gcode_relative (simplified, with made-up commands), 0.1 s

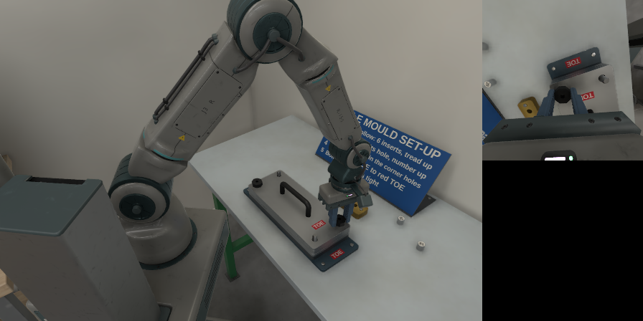R 233 -412 77, 0 0 -100, -47 88 0, 30. Base. Camera -366 -315 711, 78 20 -59, 18 -98 -9

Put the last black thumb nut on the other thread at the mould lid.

G91 G1 X0.4 Y-0.1 Z-0.5 A0.0 B0.1 C-10.5 S25.4
